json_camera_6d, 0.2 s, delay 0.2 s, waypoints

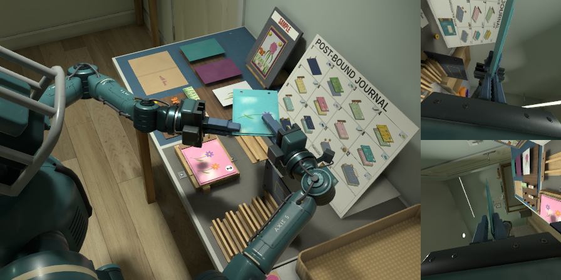R 132 -40 1115, -43 -66 62, -1 69 72, 13. L 56 -24 1103, 98 15 -12, 2 -69 -72, 3. Base. Camera 1021, 0 -70 -71
{"right": {"position": [0.132, -0.040, 1.115], "rotation": [0.905, -0.302, 0.300, -0.009, 0.691, 0.723], "gripper": 0.013}, "left": {"position": [0.056, -0.024, 1.103], "rotation": [0.190, -0.707, 0.681, 0.017, -0.692, -0.722], "gripper": 0.003}, "base": [0.000, 0.000, 0.000]}

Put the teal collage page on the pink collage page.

{"right": {"position": [0.134, -0.036, 1.111], "rotation": [0.905, -0.300, 0.303, -0.011, 0.693, 0.721], "gripper": 0.018}, "left": {"position": [0.054, -0.026, 1.104], "rotation": [0.189, -0.708, 0.680, 0.017, -0.690, -0.723], "gripper": 0.000}, "base": [0.000, 0.000, 0.000]}
